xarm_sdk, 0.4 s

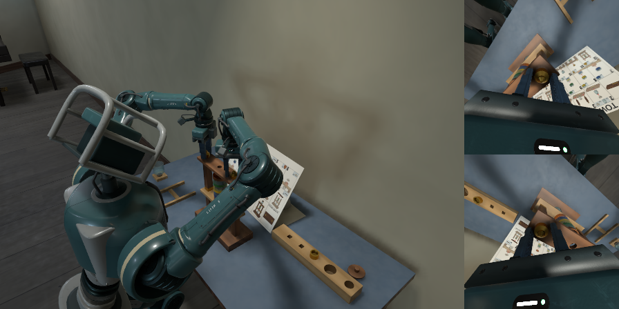R 424 -11 321, 0 0 -100, -71 71 0, 35. L 427 169 319, 0 1 -100, 86 51 0, 36. Base. Camera -98 -717 924, 51 69 -51, 80 -60 -3
right.set_servo_cartesian([423.5, -10.5, 321.1, -179.8, 0.1, -135.0])
right.set_gripper_position(270)
left.set_servo_cartesian([427.2, 169.2, 319.2, 179.8, -0.3, 120.9])
left.set_gripper_position(276)
base.move(0.0, 0.0, 0.0)

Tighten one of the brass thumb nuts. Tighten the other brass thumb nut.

right.set_servo_cartesian([422.9, -10.8, 320.2, -180.2, -0.1, -82.2])
left.set_servo_cartesian([427.2, 169.5, 319.7, 179.9, -0.3, 173.8])
base.move(-0.1, -0.1, 0.0)
